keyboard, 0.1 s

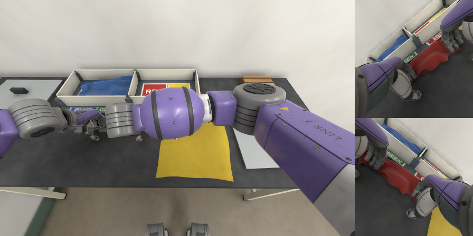R -139 452 256, 1 100 -9, -4 9 100, 38, tips 15 20 124, 21 73 125, 4 73 125, -12 74 122. L -294 450 258, -1 99 -10, -5 -10 -99, 38, tips 15 -20 124, 21 -73 125, 4 -74 125, -13 -74 121. Base. Head 0 54. Camera 471, 0 81 58, 100 0 0

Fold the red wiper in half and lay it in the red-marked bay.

R> s3 L> s3 ring 1 0 0
